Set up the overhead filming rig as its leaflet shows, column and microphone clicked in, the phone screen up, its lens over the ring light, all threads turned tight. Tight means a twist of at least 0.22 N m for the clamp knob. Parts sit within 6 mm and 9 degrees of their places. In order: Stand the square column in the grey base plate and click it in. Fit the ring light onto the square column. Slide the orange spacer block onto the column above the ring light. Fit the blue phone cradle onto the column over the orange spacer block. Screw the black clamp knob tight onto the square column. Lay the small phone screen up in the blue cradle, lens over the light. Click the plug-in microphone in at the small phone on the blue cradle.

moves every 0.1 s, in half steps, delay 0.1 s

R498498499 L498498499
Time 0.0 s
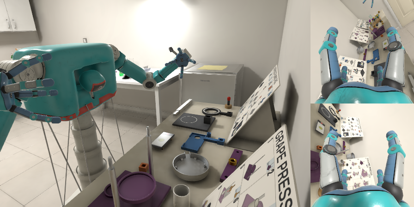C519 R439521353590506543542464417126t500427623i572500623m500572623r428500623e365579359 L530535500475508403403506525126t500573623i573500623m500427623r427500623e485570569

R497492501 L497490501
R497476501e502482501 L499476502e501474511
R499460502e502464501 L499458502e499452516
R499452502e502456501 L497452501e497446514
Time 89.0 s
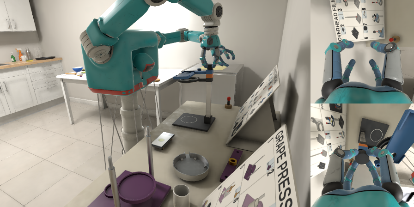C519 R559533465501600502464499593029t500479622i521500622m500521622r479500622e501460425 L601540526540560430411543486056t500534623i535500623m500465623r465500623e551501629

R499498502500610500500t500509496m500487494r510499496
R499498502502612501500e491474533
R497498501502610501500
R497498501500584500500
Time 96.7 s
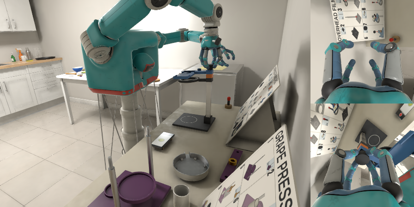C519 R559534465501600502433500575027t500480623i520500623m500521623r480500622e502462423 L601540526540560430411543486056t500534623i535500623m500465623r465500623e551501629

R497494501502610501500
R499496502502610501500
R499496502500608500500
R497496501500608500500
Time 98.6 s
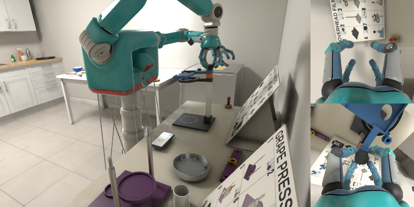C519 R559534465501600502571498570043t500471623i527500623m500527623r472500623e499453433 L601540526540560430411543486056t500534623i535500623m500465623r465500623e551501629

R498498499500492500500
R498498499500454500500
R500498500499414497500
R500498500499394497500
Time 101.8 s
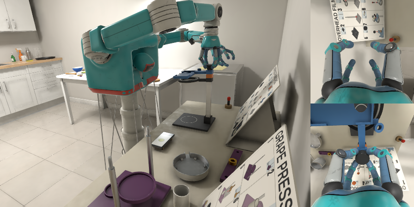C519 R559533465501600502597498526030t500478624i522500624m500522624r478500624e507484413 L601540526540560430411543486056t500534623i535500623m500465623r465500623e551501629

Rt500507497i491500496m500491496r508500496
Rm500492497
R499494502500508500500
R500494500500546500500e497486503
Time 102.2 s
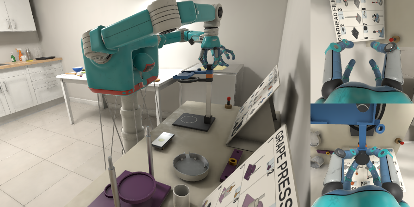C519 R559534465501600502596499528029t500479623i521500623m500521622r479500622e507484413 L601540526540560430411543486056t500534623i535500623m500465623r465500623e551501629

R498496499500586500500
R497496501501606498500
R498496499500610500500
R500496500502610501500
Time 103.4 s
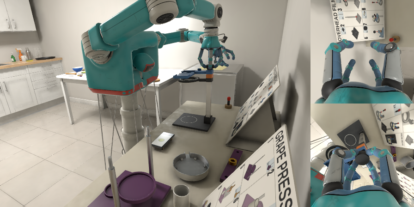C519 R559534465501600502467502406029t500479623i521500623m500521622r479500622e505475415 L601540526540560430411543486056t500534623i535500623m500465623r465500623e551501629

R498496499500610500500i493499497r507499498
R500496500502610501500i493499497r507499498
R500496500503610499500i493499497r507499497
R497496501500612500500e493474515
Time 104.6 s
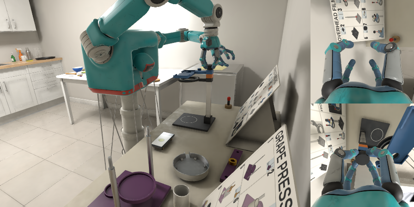C519 R559534465501600502468499595029t500479622i521500622m500521622r479500622e501460425 L601540526540560430411543486056t500534623i535500623m500465623r465500623e551501629

R499496502502610501500i492499497r507499497
R499496502502610501500i492499497r507499497
R499496502500602500500t500506498i492499497r507499498
R499496502500564500500i492498497r507498498
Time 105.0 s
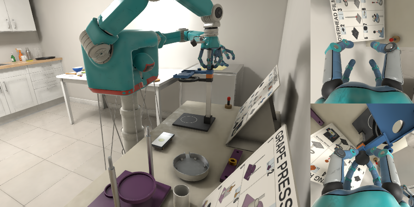C519 R559534465501600502549498587029t500479622i521500622m500521622r479500622e500455430 L601540526540560430411543486056t500534623i535500623m500465623r465500623e551501629

Ri492498497r507498498
Rt500507497i491498496m499491496r508498496
Rt500508497i489498496m499489496r510498496
Rt500506497i491499496m500491496r508499496
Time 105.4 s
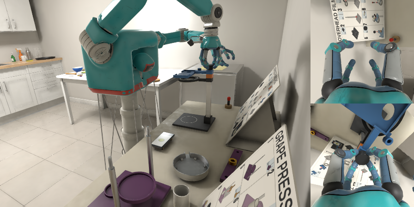C519 R559534465501600502571498570029t500479623i521500622m500521622r479500622e499453433 L601540526540560430411543486056t500534623i535500623m500465623r465500623e551501629

R497496501500500500500t500502499i497500499m500497499r503500499
Rt500499500i501500500m500501500r499500500
Rt500498500i502500500m500503500r498500500
Rt500497500i504500500m500504500r497500500
Rt500496500i504500500m500504500r496500500
Rt500494500i506500500m500505500r494500500
Rm500505500
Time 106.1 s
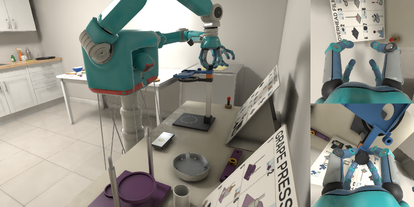C519 R559534465501600502571498570036t500475623i525500622m500525622r476500622e499453433 L601540526540560430411543486056t500534623i535500623m500465623r465500623e551501629

Rr496500501
Ri502500501m500502501
R500498500500492500500
R500498500500456500500
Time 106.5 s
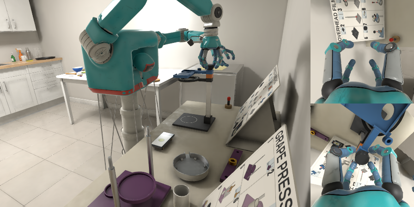C519 R559534465501600502571498570045t500471623i529500623m500529623r471500623e499453432 L601540526540560430411543486056t500534623i535500623m500465623r465500623e551501629

R498496499498416499500
R498496499498398499500
R497498501498394499500
R497498501498396499500
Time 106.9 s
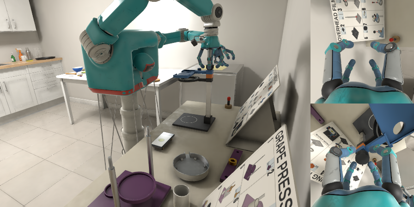C519 R559534465501600501526498596045t500471623i530500623m500529623r470500623e500457428 L601540526540560430411543486056t500534623i535500623m500465623r465500623e551501629

R497498501500394500500
R498498499500394500500
R498498499498396499500
R499498502499394497500e506518487
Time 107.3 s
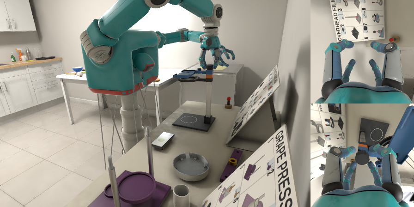C519 R559534465501600502449499586045t500471623i530500623m500529623r470500623e502462423 L601540526540560430411543486056t500534623i535500623m500465623r465500623e551501629

R499496502499394497500
R498496499498394499500
R498498499498396499500
R498498499500396500500
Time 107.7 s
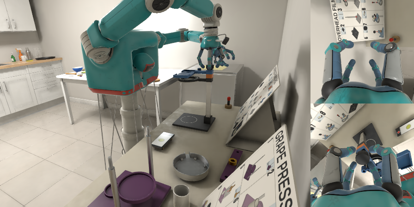C519 R559534465502600501403501524045t500471623i530500623m500529623r470500623e503466420 L601540526540560430411543486056t500534623i535500623m500465623r465500623e551501629

R497498501500394500500
R498498499498392499500
R498498499498394499500
R497496501498394499500e503514492
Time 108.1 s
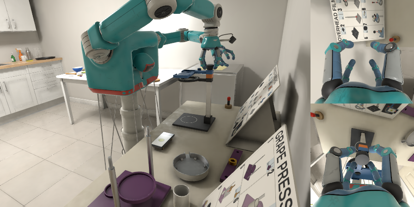C519 R559534465502600502415502448045t500471623i530500623m500529623r470500623e504471417 L601540526540560430411543486056t500534623i535500623m500465623r465500623e551501629

R497496501498394499500
R497498501500394500500
R497498501500394500500
R500498500498394499500
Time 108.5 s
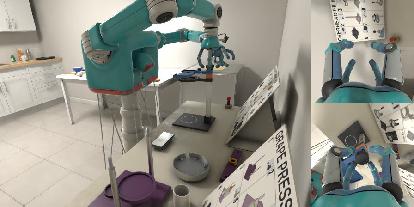C519 R559534465501600502478502403045t500471623i530500623m500529623r470500623e505475415 L601540526540560430411543486056t500534623i535500623m500465623r465500623e551501629

R497498501498392499500
R497498501500392500500
R498496499500394500500e501510496
R500498500498396499500
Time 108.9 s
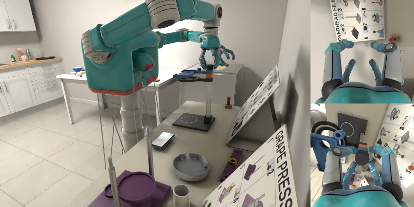C519 R559534465501600502555501416045t500471623i530500623m500529623r470500623e506479414 L601540526540560430411543486056t500534623i535500623m500465623r465500623e551501629

R499496502498394499500t500503501i495500500m500495500r505500500
R497496501500394500500t500511501i488500500m500488500r512500500
R498498499500400500500
R498498499500438500500t500505498i492500497m500492497r508500497
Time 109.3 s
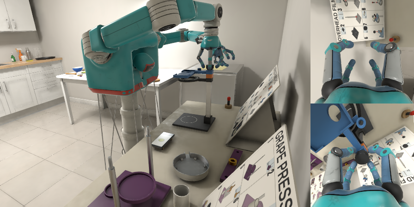C519 R559534465501600502596499470042t500472623i528500624m500528624r472500623e507482413 L601540526540560430411543486056t500534623i535500623m500465623r465500623e551501629

Rt500509495i484500493m500485493r515500493
R497498501500496500500t500512493i481500490m500482490r517500491
Rt500513494i481500491r517500492
R497494501t500513494i479500490m500481491r519500491
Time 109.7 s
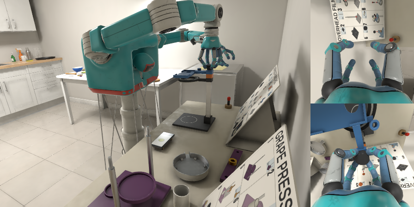C519 R559534465501600502600499508028t500479622i521500623m500520623r480500622e507484413 L601540526540560430411543486056t500534623i535500623m500465623r465500623e551501629

R497494501500508500500t500515493i477500488m500478489r521500489
R497494501500544500500i476500487m500477488r522500488
R497494501500584500500t500513494i480500490m500481490r519500491
R497494501500602500500t500510496i483500492m500485493r515500493e495480503
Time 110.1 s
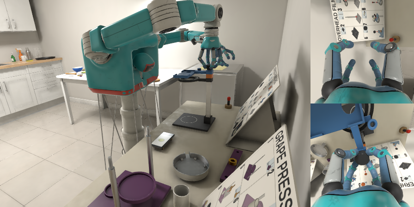C519 R559534465501600502600499501026t500479622i520500623m500519622r480500622e507483413 L601540526540560430411543486056t500534623i535500623m500465623r465500623e551501629

R497494501500606500500
R497494501500608500500
R497494501500608500500
R499494502501606498500
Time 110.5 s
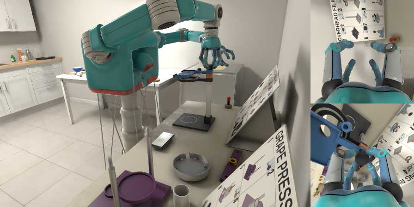C519 R559534465501600502566501425027t500479623i520500623m500519623r480500622e506480414 L601540526540560430411543486056t500534623i535500623m500465623r465500623e551501629

R500496500503608499500
R500496500502606501500t500511495i482499491m500483492r517499492e494478506
R499496502500608500500i483499492m500484493r515499493
R499496502500608500500i482499492m500483492r517499492
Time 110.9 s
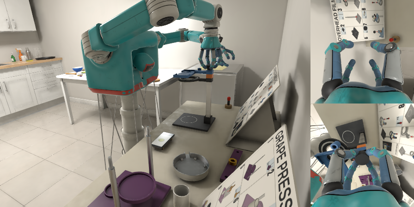C519 R559534465501600502493502400027t500479623i520500623m500519623r480500622e506476415 L601540526540560430411543486056t500534623i535500623m500465623r465500623e551501629

R500496500502606501500t500513494i480499490m500481491r519499491
R500496500502606501500t500515493i478499488m500478488r521499489
R500496500500608500500t500513494i480499490m500481490r519499490
R500496500500608500500t500514493i478499488m500478488r521499489
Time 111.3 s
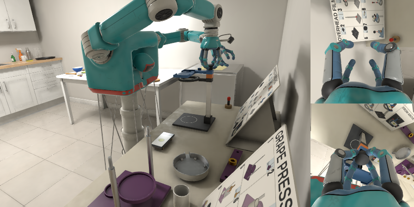C519 R559534465501600502424502435027t500480623i520500623m500519623r480500623e505472416 L601540526540560430411543486056t500534623i535500623m500465623r465500623e551501629

R500496500501608498500t500515492i477499487r522499488
R500496500500606500500i477499487r522499488e493474515
R500496500502606501500i477499488r522499488
R500494500502606501500i477499488r522499488
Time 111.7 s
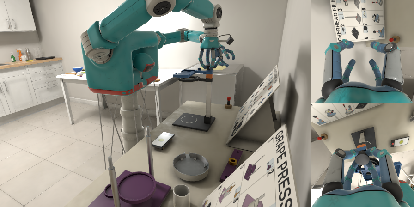C519 R559535465501600502400501510026t500480622i520500622m500519623r480500622e504468419 L601540526540560430411543486056t500534623i535500623m500465623r465500623e551501629

R498494499500606500500i477499488r522499488
R500496500500608500500i477499488r522499488
R500496500500608500500i477499488r522499488
R498496499500608500500i477499488r522499488e492472525
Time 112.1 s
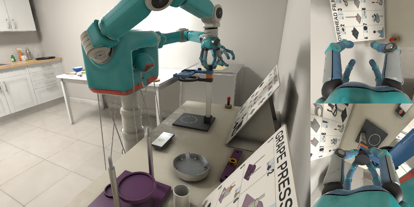C519 R559535465501600502437499578026t500480622i520500623m500519623r481500622e502463422 L601540526540560430411543486056t500534623i535500623m500465623r465500623e551501629

R498496499500600500500i477499488r522499488
R498494499500564500500i477499488r522499488
Ri477499488r522499488
Ri477499488r522499488
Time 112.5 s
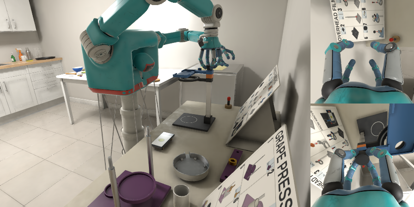C519 R559535465501600501498499600026t500480622i520500623m500519623r481500622e501458426 L601540526540560430411543486056t500534623i535500623m500465623r465500623e551501629

Ri477499488m500477488r522499488
Ri477499488r522499488
R498496499501496498500i477498488r522498488
R498496499501492498500t500511495i482499491m500483491r517499492
R497494501500494500500t500504499i494500498m500494498r506500498
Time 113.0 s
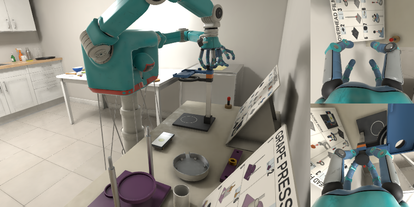C519 R559535465501600502498498600026t500480622i520500623m500519623r481500622e501458426 L601540526540560430411543486056t500534623i535500623m500465623r465500623e551501629

Rt500499500i501500500m500501500r499500500
Rt500498500i502500500m500502500r498500500
R498496499t500497500i503500500m500503500r497500500
Rt500496500i503500500m500503500r496500500
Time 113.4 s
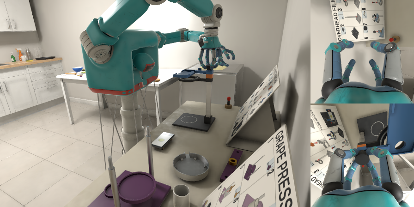C519 R559534465501600502495498600030t500478623i522500623m500522623r479500623e501459426 L601540526540560430411543486056t500534623i535500623m500465623r465500623e551501629

Rt500493500i507500500m500508500r493500500
Rt500495500
Rm500505500r495500500
Rt500499500
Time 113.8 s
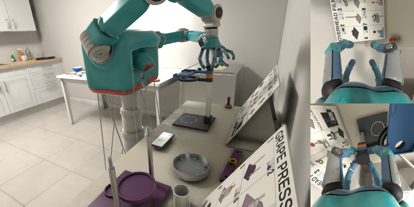C519 R559534465501600502495498600042t500472623i527500623m500527623r473500623e501459426 L601540526540560430411543486056t500534623i535500623m500465623r465500623e551501629

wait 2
Rt500508500i492500500m500491500r509500500
Rt500503500i497500499m500497499r503500499
Rt500508498i487500496m500487496r513500496
Rt500505500i495500500m500495500r505500500
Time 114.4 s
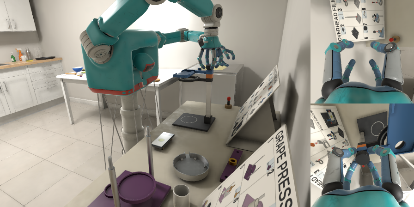C519 R559534465501600502495498600036t500475623i526500623m500525623r475500623e501459426 L601540526540560430411543486056t500534623i535500623m500465623r465500623e551501629

Rt500504501i497500501m500497501r503500501
Rt500499500i500500501m500499500r500500501
Rt500506496i488500494m500488494r512500494
Rt500514492i478500488m500478488r522500488
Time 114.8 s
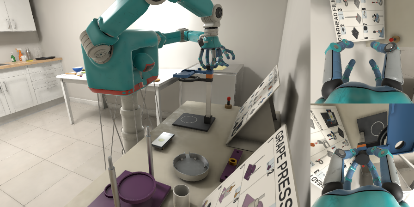C519 R559534465501600502495498600031t500478623i523500623m500522623r478500623e501459426 L601540526540560430411543486056t500534623i535500623m500465623r465500623e551501629

Rt500517491i475500485m500475485r525500485
hold
Ri477500487m500477487r523500487
hold
R499494502500512500500
R499494502500534500500
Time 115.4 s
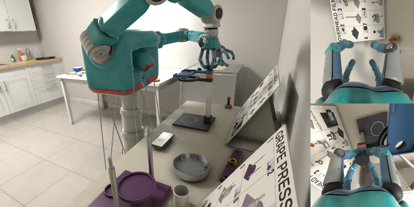C519 R559535465501600502495498600026t500480621i520500621m500520621r481500621e501459426 L601540526540560430411543486056t500534623i535500623m500465623r465500623e551501629

R497496501500554500500
R497496501501568498500
R497496501503558499500
R497496501502530501500
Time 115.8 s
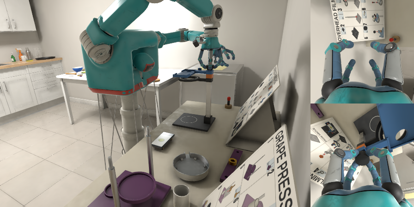C519 R559535465501600501524498597026t500480621i520500621m500520621r481500621e500457428 L601540526540560430411543486056t500534623i535500623m500465623r465500623e551501629

hold
hold
hold
hold
hold
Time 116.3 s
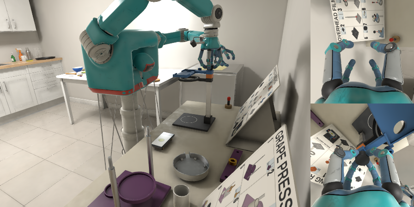C519 R559535465501600502541498591026t500480621i520500621m500519621r481500621e500456429 L601540526540560430411543486056t500534623i535500623m500465623r465500623e551501629

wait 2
R497494501500498500500
R497494501500492500500t500511495i482500491m500482491r518500491
Rt500504499i494500498m500494498r506500498
Rt500499500i501500500m500501500r499500500
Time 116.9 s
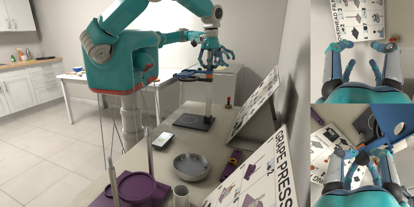C519 R559535465501600502537498593026t500480621i520500621m500520621r481500621e500456429 L601540526540560430411543486056t500534623i535500623m500465623r465500623e551501629

Rt500498500i502500500m500502500r498500500
Rt500497500i503500500m500503500r497500500
Rt500496500i504500500m500504500r497500500
Rr497500500
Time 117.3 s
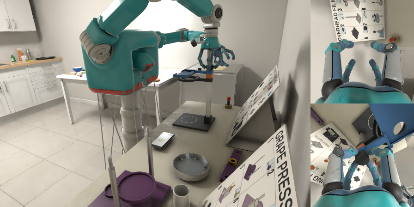C519 R559535465501600502538498592032t500477622i523500622m500523622r477500622e500456429 L601540526540560430411543486056t500534623i535500623m500465623r465500623e551501629

R497498501t500498500m500503500r497500500
Rt500498500i503500500m500503500r496500500
Rt500497501i503500501m500504501r496500501
Rt500497501i503500501
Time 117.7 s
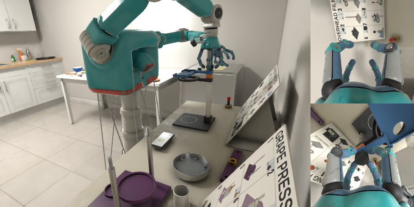C519 R559535465501600502538498592039t500474622i526500622m500526622r474500622e500456429 L601540526540560430411543486056t500534623i535500623m500465623r465500623e551501629

Ri503500501r497500501
hold
Rt500499500m500501500
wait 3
R500498500
hold
hold
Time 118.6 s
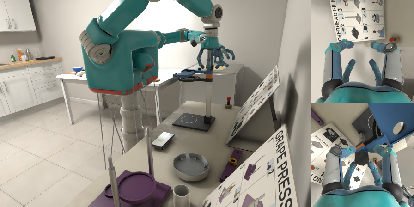C519 R559535465501600502538498592045t500471623i529500623m500529623r471500623e500456429 L601540526540560430411543486056t500534623i535500623m500465623r465500623e551501629

hold
Rt500497501i504500501m500503501r496500501
Rt500487504i516500503m500513504r486500503
Rt500475504i538500501m500528504r460500500
Rt500464500i556500489m500537500r448500492
Rt500471498i552500483m500532497r451500486
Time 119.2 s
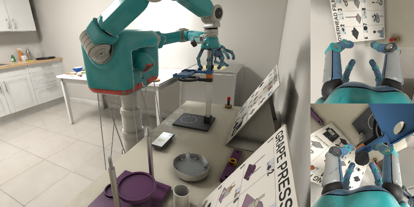C519 R559535465501600502538498592059t500464625i537500625m500536625r463500625e500456429 L601540526540560430411543486056t500534623i535500623m500465623r465500623e551501629

Rt500480496i534500484r466500484
Rt500491497r484500490
Ri506500495r491500493
hold
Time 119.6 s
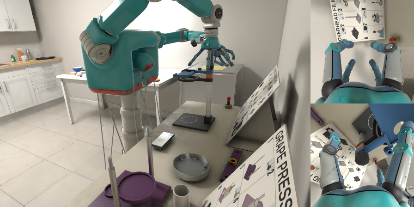C519 R559535465501600502538498592126t500430624i593500612m500571624r410500613e500456429 L601540526540560430411543486056t500534623i535500623m500465623r465500623e551501629

R497494501t500499500m500501499
R497486501
R497474495498498499500
R496464488497494497500
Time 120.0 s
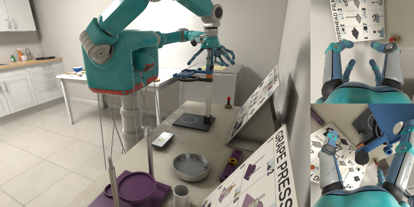C519 R559534465501600502538498592126t500427623i596500609m500572623r404500609e500456429 L601540526540560430411543486056t500534623i535500623m500465623r465500623e551501629

R494456475494490494500t500509500m500492500
R490450461488484492500t500512500m500488500
R487450445485478489500t500512500m500488500
R487452432483474488500t500509500m500489500
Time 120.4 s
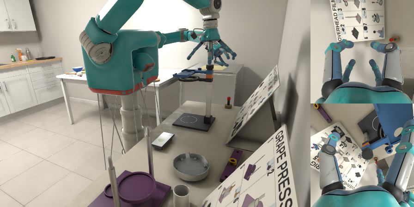C519 R558525459505600497531501595118t500434624i596500608m500566624r404500609e495451426 L601540526540560430411543486056t500534623i535500623m500465623r465500623e551501629

R484456427481472487500t500507500m500489500
R483460425479472487500t500505500m500489500
R476474431481470487500t500505500m500489500
R466490436484468492500t500506500m500490500
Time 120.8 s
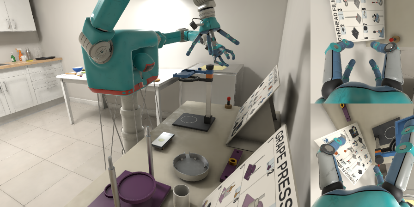C519 R556516444517598486512512599095t500444623i596500608m500553623r404500609e485445419 L601540526540560430411543486056t500534623i535500623m500465623r465500623e551501629

R456514443484468499500t500507500m500495500
R444536452484468503500t500508500m500496500
R437552460485466506500t500505500m500499500e465502467
R434562463487466508500t500501500i499500501m500490499r501500501
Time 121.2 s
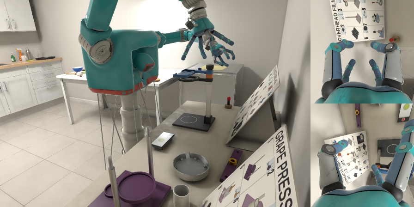C519 R547519431524595479488524596079t500452623i596500608m500545623r404500609e474444409 L601540526540560430411543486056t500534623i535500623m500465623r465500623e551501629

R434570470488468511500t500498500i501500500m500499500r500500499
R438576477494468513500t500502500m500497500
R441582487498468512500t500504500m500503500e497542453
R445588494502470513500e506550451
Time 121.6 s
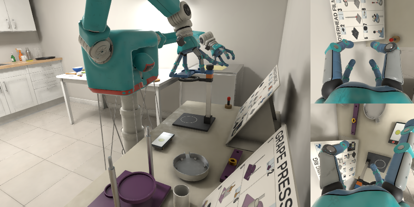C519 R533535424523595478462530588074t500453624i597500608m500541623r405500610e469446401 L601540526540560430411543486056t500534623i535500623m500465623r465500623e551501629

R447592501506472515500r498500498e514548465
R448594506508472515500r498500498e518556464
R449594506508472515500r498500498e520566460
R450594505510472516500r498500498e521564467
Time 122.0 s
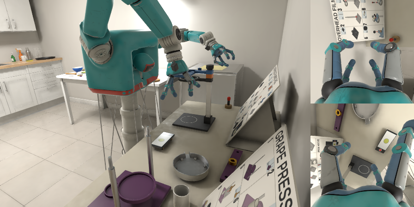C519 R522552424518597485443523579072t500457624i595500609m500542623r407500611e472458392 L601540526540560430411543486056t500534623i535500623m500465623r465500623e551501629

R448596504510472516500r498500498e521570469
R447596508508472515500r496500496e521578469
R451588507506474513500
R458576505506476513500e511570478
